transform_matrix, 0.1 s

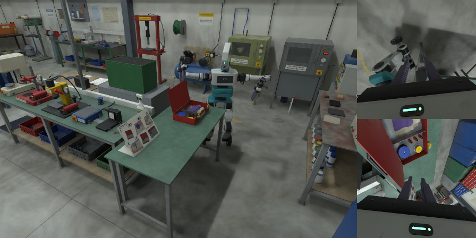R 446 -543 422, 65 -2 -76, 62 59 52, 30. L 328 323 150, -5 -29 -95, 99 -17 0, 50. Base. Camera 2701 -496 1219, -87 -3 -50, -3 100 0
right matrix: -0.442 0.619 0.649 0.446 0.806 0.592 -0.015 -0.543 -0.394 0.516 -0.761 0.422; gripper: 0.030
left matrix: 0.159 0.986 -0.050 0.328 0.941 -0.167 -0.295 0.323 -0.299 0.000 -0.954 0.150; gripper: 0.050
base: 0.000 0.000 0.000

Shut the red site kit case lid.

right matrix: -0.505 0.542 0.672 0.411 0.771 0.633 0.069 -0.575 -0.388 0.553 -0.738 0.403
left matrix: 0.160 0.986 -0.050 0.329 0.941 -0.167 -0.293 0.323 -0.297 0.000 -0.955 0.150
